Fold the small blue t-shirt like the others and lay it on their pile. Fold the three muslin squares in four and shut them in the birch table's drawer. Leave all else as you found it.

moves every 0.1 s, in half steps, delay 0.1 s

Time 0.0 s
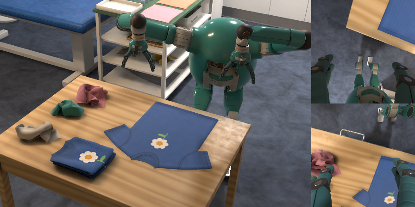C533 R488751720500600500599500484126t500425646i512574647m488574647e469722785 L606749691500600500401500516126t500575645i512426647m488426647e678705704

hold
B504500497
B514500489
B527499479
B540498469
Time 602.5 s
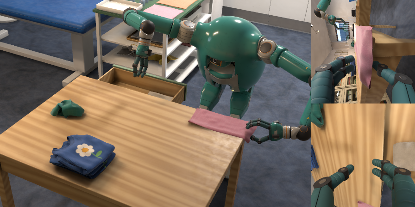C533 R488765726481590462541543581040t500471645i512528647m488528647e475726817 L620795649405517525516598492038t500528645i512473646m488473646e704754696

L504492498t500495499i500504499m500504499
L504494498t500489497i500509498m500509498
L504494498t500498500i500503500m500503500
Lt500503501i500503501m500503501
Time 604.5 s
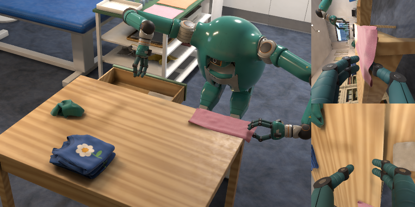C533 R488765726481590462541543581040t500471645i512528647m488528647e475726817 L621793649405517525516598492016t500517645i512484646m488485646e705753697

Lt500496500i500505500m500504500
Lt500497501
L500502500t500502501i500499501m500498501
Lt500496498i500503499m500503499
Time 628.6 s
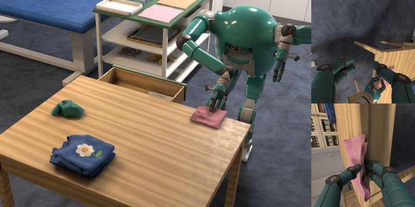C533 R578794691460545420520589541001t500487647i512505648m488505648e550750787 L657759709481591463459458419036t500527646i512474647m488475647e740719749

Rt500517493i500491495m500492495
Rt500522491i500488493m500488494
hold
Rt500520491m500487494
hold
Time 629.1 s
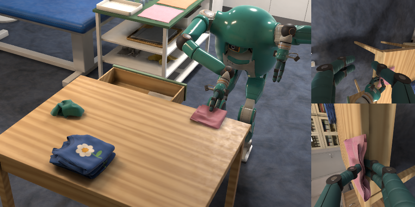C533 R578794691460545420520589540000t500489647i512506647m488506648e550750787 L657759709481591463459458419036t500527646i512474647m488475647e740719749

hold
hold
hold
R500496502502500498500
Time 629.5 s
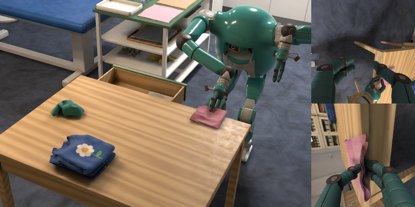C533 R578794691460545420520589540000t500489647i512506648m488506647e550750787 L657759709481591463459458419036t500527646i512474647m488475647e740719749

R502488502504500498500
R502476504504498496500
R501466506504498496500
R501462510505498494500e487470507
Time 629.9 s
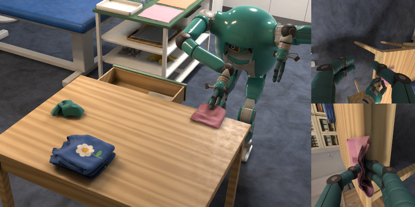C533 R578789692462548421522588543000t500490647i512506647m488506647e548747788 L657759709481591463459458419036t500527646i512474647m488475647e740719749

R503462512505498494500e489466507
R501462512505500494500
R501462514507502493500
R500458520509504491500
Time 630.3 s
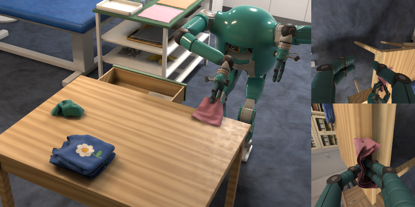C533 R579781695464553423526584547000t500490647i512506647m488506647e546741789 L657759709481591463459458419036t500527646i512474647m488475647e740719749

R498452526509508491500
R495450531509510489500
R491450535509512489500
R485454539511512489500
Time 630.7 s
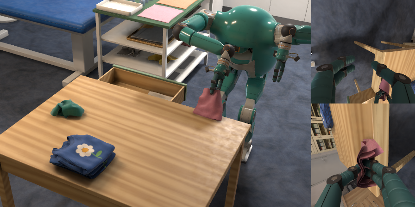C533 R578771701464561430536579550000t500490647i512506647m488506647e543735791 L657759709481591463459458419036t500527646i512474647m488475647e740719749

R483458540511512489500
R479468538509512489500
R475478534507512491500
R469486535505516492500
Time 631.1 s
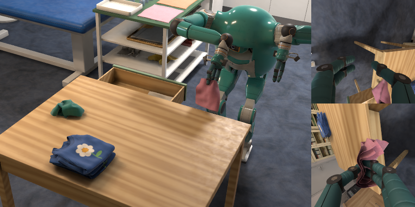C533 R573764710463568437546572552000t500490647i512506647m488506647e539730795 L657759709481591463459458419036t500527646i512474647m488475647e740719749

R461488535503520494500e481486518
R455492538501520494500e472486526
R449492540501520494500
R441494543501522494500
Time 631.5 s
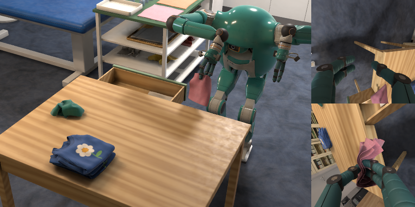C533 R564762718458571444557569545000t500490647i512506647m488506647e534728800 L657759709481591463459458419036t500527646i512474647m488475647e740719749

R435492544502522496500
R432494546502520496500
R430494546501520494500
R426494546501520494500
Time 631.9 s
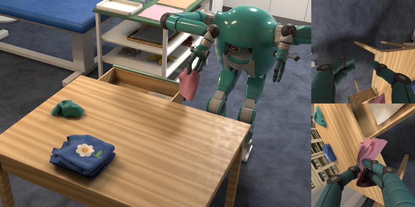C533 R549761728453573451565566536000t500490647i512506647m488506647e525728809 L657759709481591463459458419036t500527646i512474647m488475647e740719749

R424496547503522494500
R426496546501522494500e466496551
R426496546501520494500e468494553
R426498546502520496500e472496551
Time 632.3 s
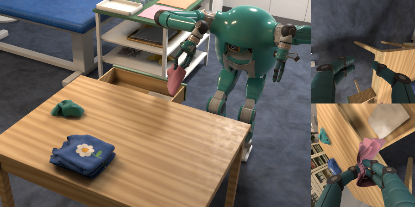C533 R533760739450576459573563526000t500490647i512506647m488506647e518727820 L657759709481591463459458419036t500527646i512474647m488475647e740719749

R428498544502520496500
R429500540502520496500
R431500540502520496500
R431500540502520496500
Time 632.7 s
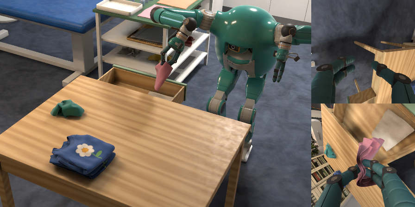C533 R517760748447578468578560516000t500490647i512506647m488506647e513728830 L657759709481591463459458419036t500527646i512474647m488475647e740719749

R431500540500518498500
R431500540500518498500
R429498540500518498500
R429500540500518498500e491492541
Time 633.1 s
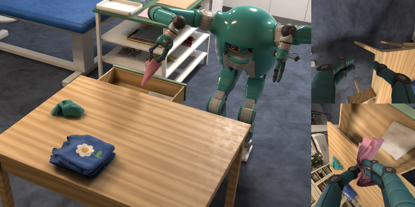C533 R502760757444579475581558505000t500490647i512506647m488506647e509728839 L657759709481591463459458419036t500527646i512474647m488475647e740719749

R429500540500518498500e493492539
R429498540500518498500
R429500538500518498500
R429500538500518498500
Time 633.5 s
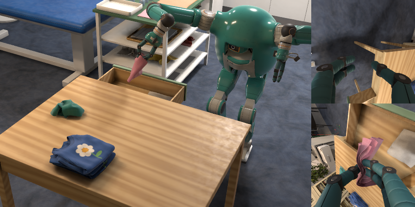C533 R487760766443580483582557494000t500490647i512506647m488506647e508728847 L657759709481591463459458419036t500527646i512474647m488475647e740719749

R431500538500518500500
R433500538500518500500
R433500536500518498500
R433500534500518498500
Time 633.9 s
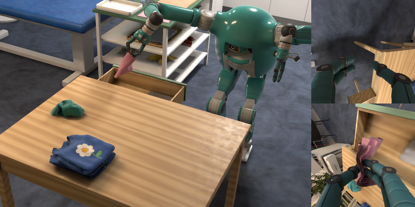C533 R472760774443581491581556483000t500490647i512506647m488506647e507728852 L657759709481591463459458419036t500527646i512474647m488475647e740719749

R435500534500518498500
R438500531500516498500
R440500531500514500500
R442500529500512500500
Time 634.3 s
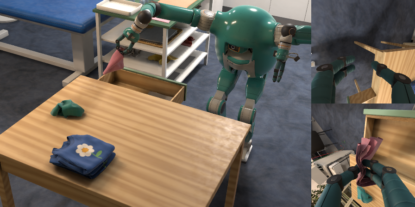C533 R459760781443582498580554473000t500490647i512506647m488506647e507729853 L657759709481591463459458419036t500527646i512474647m488475647e740719749

R442502529500510500500
R444504527498508500500
R444508527498508500500e500498504
R446508527500508500500e502494500
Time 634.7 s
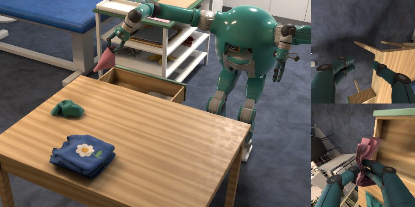C533 R446761787444583501578553467000t500490647i512506647m488506647e507729853 L657759709481591463459458419036t500527646i512474647m488475647e740719749

R448508527500508500500e499502494
R450510526500506500500e500504496
R452512524500506500500e499506492
R463508519500506500500
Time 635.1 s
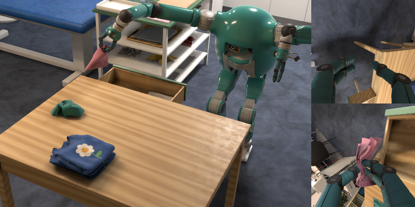C533 R435763793444583504576553463000t500490647i512506647m488506647e507730852 L657759709481591463459458419036t500527646i512474647m488475647e740719749

R475506512500506500500
R487502507
hold
hold
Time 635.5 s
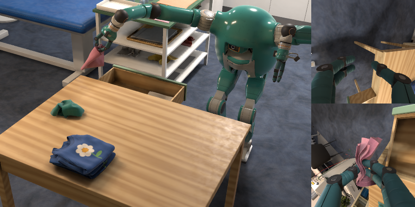C533 R432764795445583505576553461000t500490647i512506647m488506647e507730851 L657759709481591463459458419036t500527646i512474647m488475647e740719749

hold
hold
hold
hold
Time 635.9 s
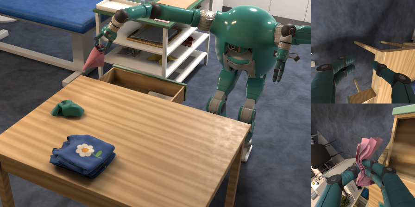C533 R432764795445583505576553461000t500490647i512506647m488506647e507730851 L657759709481591463459458419036t500527646i512474647m488475647e740719749

hold
hold
hold
hold
R498514500
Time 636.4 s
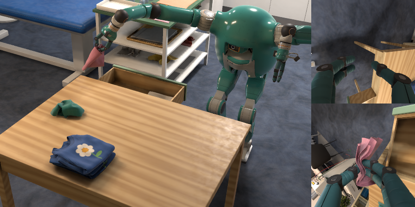C533 R432764795445583505576553461000t500490647i512506647m488506647e507730851 L657759709481591463459458419036t500527646i512474647m488475647e740719749

R498528500
R498542502
R498550502498498498500
R498554502
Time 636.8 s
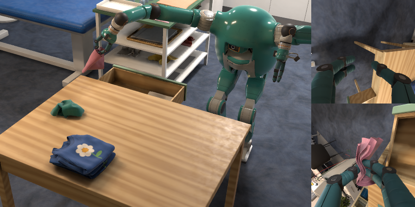C533 R432771795445583505576553461000t500490647i512506647m488506647e506733852 L657759709481591463459458419036t500527646i512474647m488475647e740719749

R498550502
R500546502
R502542500500500498500
R506538497
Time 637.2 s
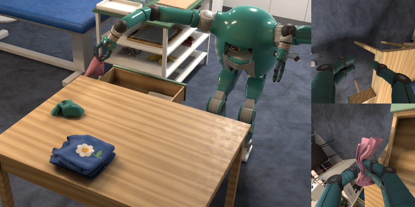C533 R431781795445583504576552462000t500490647i512506647m488506647e505736854 L657759709481591463459458419036t500527646i512474647m488475647e740719749

R513536493
R523534488
R529530485502502500500
R531524483
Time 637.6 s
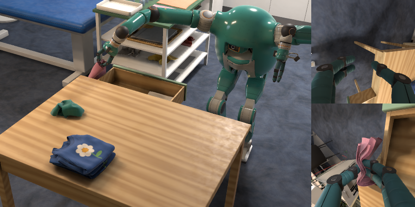C533 R435789794446584505576552461000t500490647i512506647m488506647e505738854 L657759709481591463459458419036t500527646i512474647m488475647e740719749

R533520483
R533516483502500500500
R531512483504500500500
R531510483504500502500
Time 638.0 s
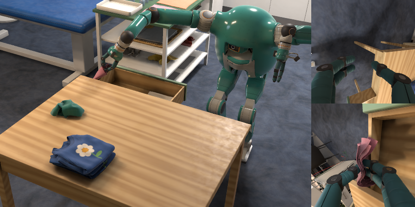C533 R441792790445584506576552461000t500490647i512506647m488506647e505739853 L657759709481591463459458419036t500527646i512474647m488475647e740719749

R533508483502502502500
R533510483502502502500
R531512481504502504500e503498484 Le500500500
R531516481506502503500
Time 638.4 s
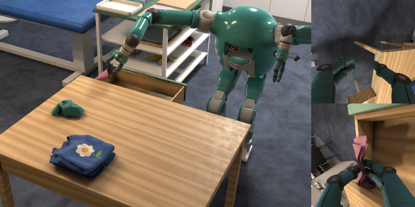C533 R448795787444582509575555462000t500490647i512506647m488506647e505739850 L657759709481591463459458419036t500527646i512474647m488475647e740719749

R530514479506502505500
R531516481508502505500
R529520482508502505500
R523522484506504505500
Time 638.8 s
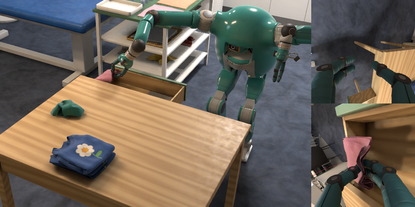C533 R455798782441580514572560464000t500490647i512506647m488506647e506741845 L657759709481591463459458419036t500527646i512474647m488475647e740719749

R521524488506504505500
R517524489507502507500
R515526489507502507500
R515528489507502507500
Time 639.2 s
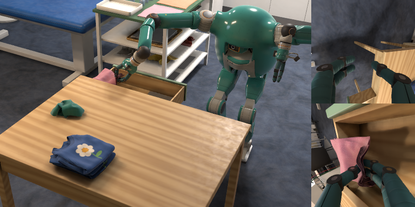C533 R459803780438576519568565466000t500490647i512506647m488506647e507744839 L657759709481591463459458419036t500527646i512474647m488475647e740719749

R513530491507502509500
R513528491507502507500
R517528489506502505500
R519526488507504507500
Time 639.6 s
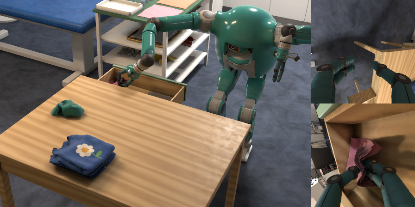C533 R462809778434571524564570468000t500490647i512506647m488506647e509749834 L657759709481591463459458419036t500527646i512474647m488475647e740719749

R519526488507504507500
R519520486506502505500
R521516486506502505500
R523512486504502506500
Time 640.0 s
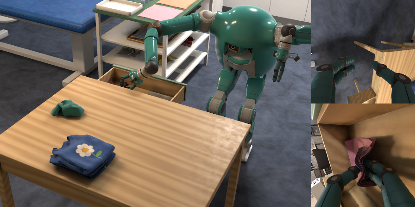C533 R466814775431567529560574470000t500490647i512506647m488506647e511753828 L657759709481591463459458419036t500527646i512474647m488475647e740719749

R523510486504504504500
R521506486504504504500
R523504486504502504500
R521504486504502502500
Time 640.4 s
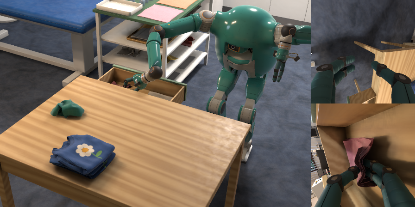C533 R471816772430563533556577471000t500490647i512506647m488506647e514755822 L657759709481591463459458419036t500527646i512474647m488475647e740719749

R521504486
R521502488502502502500
R519500490
R515500493
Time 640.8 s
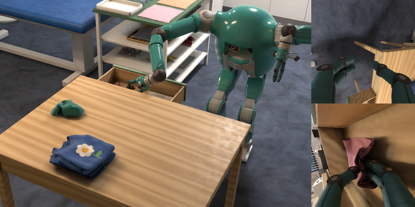C533 R475817770430562535555579472000t500490647i512506647m488506647e516756819 L657759709481591463459458419036t500527646i512474647m488475647e740719749

R511500493
hold
hold
hold
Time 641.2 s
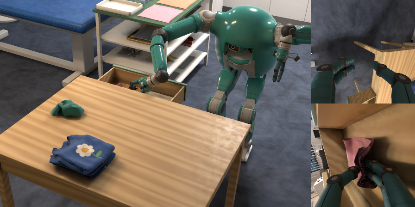C533 R477817768430562535555579472000t500490647i512506647m488506647e516756818 L657759709481591463459458419036t500527646i512474647m488475647e740719749

Rt500516492i500488494m500488494
R496500502t500510495i500494496m500494496
R494498503t500499498i500504499m500504499
R494496503t500499499i500504500m500503499
R498494500t500491500i500511500m500510500
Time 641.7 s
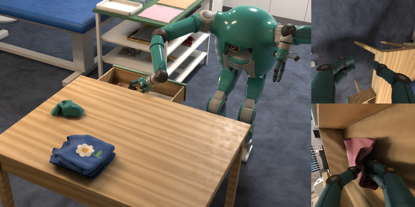C533 R476816769430562535555579472002t500490645i512509646m488509646e516756818 L657759709481591463459458419036t500527646i512474647m488475647e740719749

R500496500t500495500i500506500m500506500
R500496500t500492500i500509500m500508500
R502496500t500497500i500504500m500503500
R510494495t500496500i500504500m500504500
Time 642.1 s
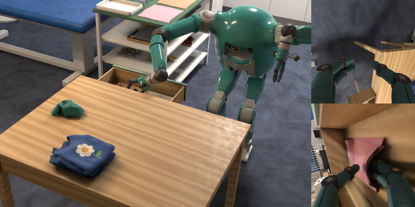C533 R476815769430562535555579472019t500482645i512518647m488517646e516756819 L657759709481591463459458419036t500527646i512474647m488475647e740719749

R519496490t500497500i500503500m500503500
R529496485m500503500
R531494483t500498500i500502500m500503500
R529490485500500498500e509490483
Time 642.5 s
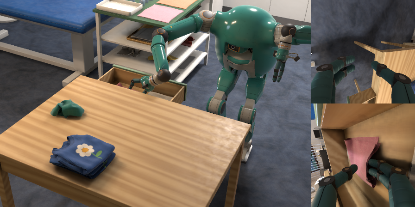C533 R482814766430562535555579472025t500479646i512521647m488520647e517756816 L657759709481591463459458419036t500527646i512474647m488475647e740719749

R525484488497502494500t500498500i500502500m500502500
R519466492495502490500t500498500
R516450495495500486500t500498500i500502500m500502500
R510444499495492484500
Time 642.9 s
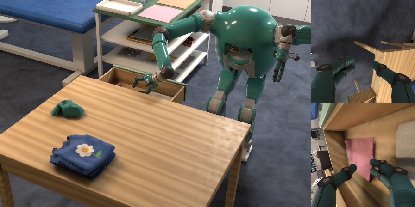C533 R486807764434567533560574470029t500477646i512522647m488522647e517751816 L657759709481591463459458419036t500527646i512474647m488475647e740720749

R504446502495484484500t500498500
R500448504497476486500i500501500m500501500
R500450504499472488500i500501500m500501500
R498450504499470488500i500501500
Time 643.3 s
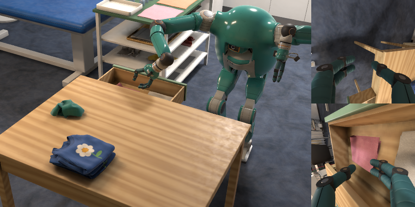C533 R487796765437575521572567479032t500475646i512524647m488524647e512743825 L657759709481591463459458419036t500527646i512474647m488475647e740720749

R496452504499468488500t500499500i500501500m500501500
R495452506499468488500i500501500
R493452507497468488500t500499500i500502500m500501500
R489454509497470488500i500501500m500501500
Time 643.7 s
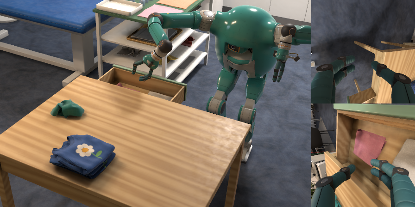C533 R486787765440580507579561494034t500474646i512525647m488525647e510739832 L657759709481591463459458419036t500527646i512474647m488475647e740720749

R487456509499470488500t500499500i500501500m500501500
R487464507499474490500
R488474505497482492500
R494488503
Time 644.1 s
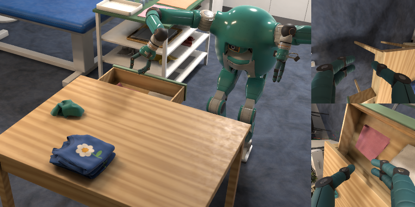C533 R484779767446584494583554510035t500473646i512526647m488525647e507734842 L657759709481591463459458419036t500527646i512474647m488475647e740720749

R498496502500498500500
R500500500
hold
B501500500
B504497500
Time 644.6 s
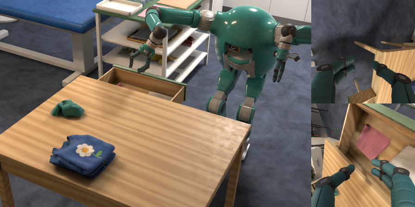C533 R483778767447584493583554512036t500473646i512526647m488526647e507733844 L657759709481591463459458419036t500527646i512474647m488475647e740720749

B509492500
B515486500
B521481500
B527476500
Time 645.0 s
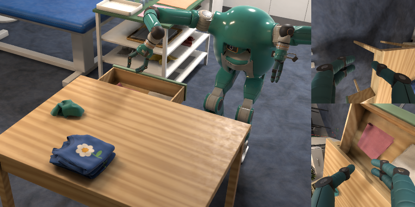C533 R478777765447584493583554512036t500473646i512526647m488526647e500733841 L652759707481591463459458419036t500527646i512474647m488475647e732720746

B532472500
B536468500
B538466500
B540465500
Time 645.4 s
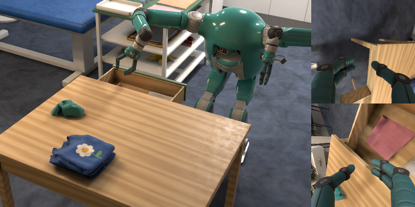C533 R460778758447584493583554512036t500473646i512526647m488526647e481733834 L634759700481591463459458419036t500527646i512474647m488475647e714720739

B541464500
B541464500
B539465500
B536467500
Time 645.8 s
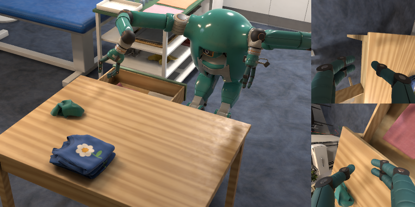C533 R438778749447584493584554512036t500473646i512526647m488526647e459733825 L612759691481591463459458419036t500527646i512474647m488475647e692720730

B533470500
B529474500
B524479500
B519484500
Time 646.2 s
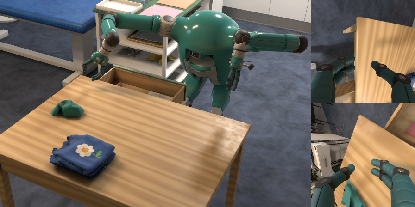C533 R421778742447584493584554512036t500473646i512526647m488526647e443733819 L594759685481591463459458419036t500527646i512474647m488475647e676720724

B512489500
B506495500
hold
hold
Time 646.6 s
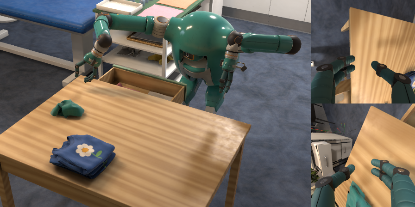C533 R415778740447584493584554512036t500473646i512526647m488526647e439733817 L589759682481591463459458419036t500527646i512474647m488475647e672720722

hold
hold
R499498490500494502500
R498492476500486502500m500501500
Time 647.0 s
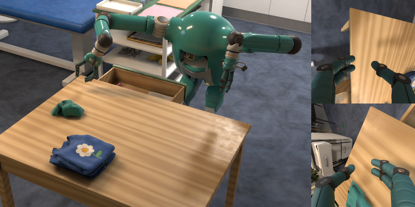C533 R415778740447584493583554512036t500473646i512526647m488526647e439733817 L589759683481591463459458419036t500527646i512474647m488475647e672720722

R497488462498478504500
R496486454499474506500
R498484450499470506500
R498484448499470506500t500499500i500501500
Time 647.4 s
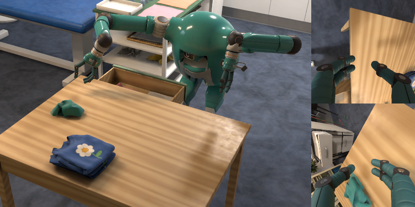C533 R415775731446582483578557526036t500473646i512526647m488526647e440734814 L589759683481591463459458419036t500527646i512474647m488475647e672720722

R496484450497470506500
R496484450497468506500
R496484450499468506500
R496484448499470506500t500499500i500501500m500501500
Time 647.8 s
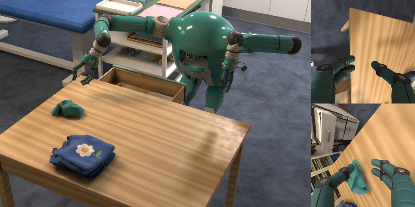C533 R414772720448580470568560542037t500472646i512527647m488526647e441734810 L589759683481591463459458419036t500527646i512474647m488475647e672720722

R496484448497470506500
R496484448497470506500
R496484450499470506500
R496484450499470506500m500501500
